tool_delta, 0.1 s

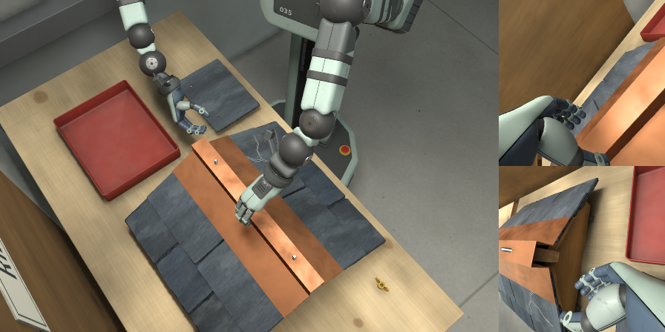R -137 1094 692, 92 14 -37, -32 81 -49, 36, tips 13 15 105, 18 63 106, 3 64 105, -10 64 102. L -2 1024 423, 0 100 -1, 80 0 61, 58, tips 13 -4 105, 18 -74 105, 3 -75 106, -11 -75 102. Base. Camera 2037, -1 89 46, 100 1 0

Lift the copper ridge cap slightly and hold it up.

R503504508507515507501t499500500i500500500m500501500r500500500 L512500522500500500501t500500500i500500500m500500500r500500500 B500500500
